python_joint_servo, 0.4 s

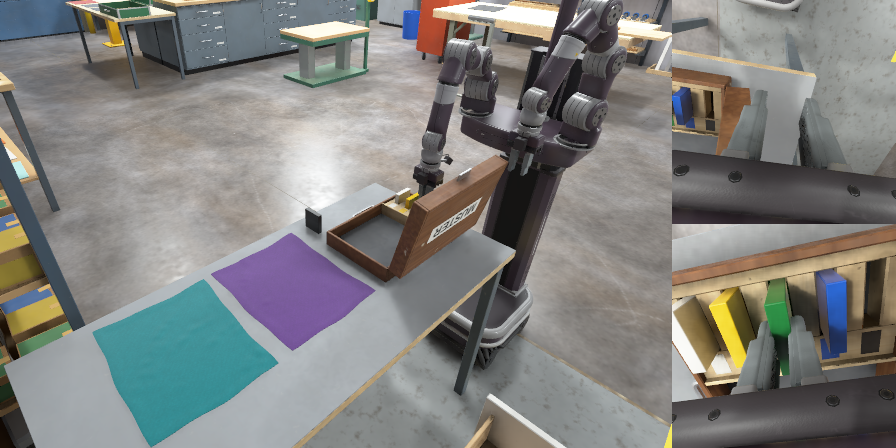R joints -11 46 15 103 -2 16 12, 429 -122 95, -1 -1 -100, 0 100 -1, 15. L joints -18 -2 24 132 -1 27 18, 286 117 259, 0 0 -100, 0 100 0, 32. Torso joints 793. Base. Camera 1581 612 893, -57 -59 -57, -73 69 1
right.servo_j([-0.184, 0.810, 0.263, 1.803, -0.027, 0.273, 0.207])
right.gripper.move(0.015)
left.servo_j([-0.311, -0.039, 0.420, 2.296, -0.009, 0.467, 0.316])
left.gripper.move(0.032)
torso.move(0.793)
base.move(0.000, 0.000, 0.000)

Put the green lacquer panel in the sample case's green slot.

right.servo_j([-0.191, 0.813, 0.288, 1.816, -0.085, 0.204, 0.273])
right.gripper.move(0.000)
